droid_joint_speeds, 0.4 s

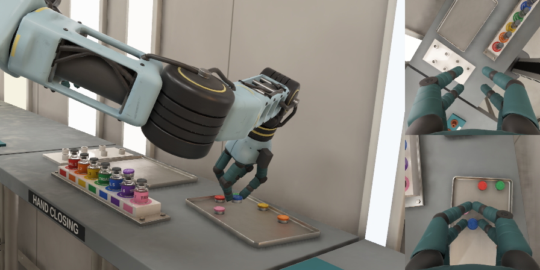R joints 56 48 -54 78 88 -80 31, 556 -240 57, 8 43 -90, 98 -18 0, 0, tips 19 -7 130, 19 6 130, -19 18 131, -19 -17 131. L joints 111 68 -103 107 -74 81 -112, 478 263 205, 12 -23 -97, -87 -50 1, 31, tips 19 24 131, 19 -24 131, -19 -24 131, -19 24 131. Torso joints 711. Base. Camera -165 -859 332, 70 69 -18, 71 -70 7

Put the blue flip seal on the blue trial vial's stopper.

[-0.08, 0.08, -0.02, 0.92, -0.31, 0.11, 1.25, 1.00, 0.000, 0.000, 0.000, 0.000, 0.000, 0.000, 0.000, 0.000, 0.000, 0.000, 0.000, 0.000, 0.00, -0.01, 0.00, -0.01, 0.00, 0.00, 0.00, 0.72, 0.000, 0.000, 0.000, 0.000, 0.000, 0.000, 0.000, 0.000, 0.000, 0.000, 0.000, 0.000, 0.000, 0.000, 0.000, 0.000]
